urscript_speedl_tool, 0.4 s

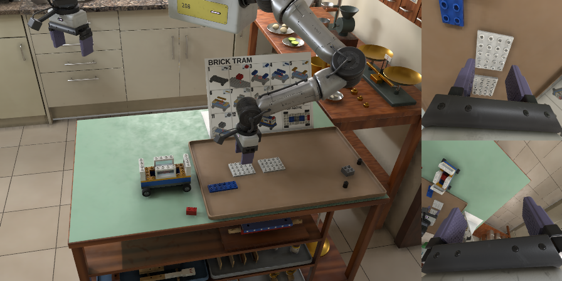R -375 521 1100, 0 100 0, -88 0 47, 94. L 143 885 1075, -1 100 0, -25 0 97, 52. Base. Camera 958, 2 61 79, 100 -4 0

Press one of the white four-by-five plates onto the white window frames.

speedl(in_tool([0.000, 0.000, 0.000, 0.00, 0.00, 0.00]), a=5) # right
rq_move(0) # right
speedl(in_tool([0.001, 0.001, 0.019, 0.00, 0.00, 0.00]), a=5) # left
rq_move(56) # left
set_base([0.000, 0.000, 0.000])
